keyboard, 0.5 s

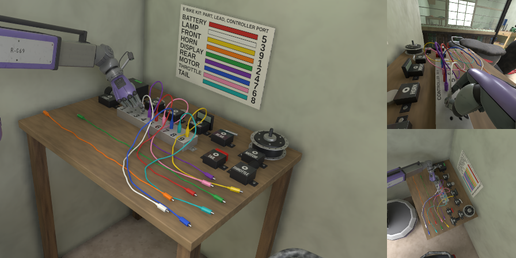R -140 602 1244, 51 84 17, 33 -1 -94, 0, tips 16 41 121, 16 64 122, 7 33 70, -8 29 64, -17 31 56. Base. Camera 663, 4 48 88, 100 -9 0

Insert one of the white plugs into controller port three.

> f3 thumb 1 13 -6 index 3 -15 -6
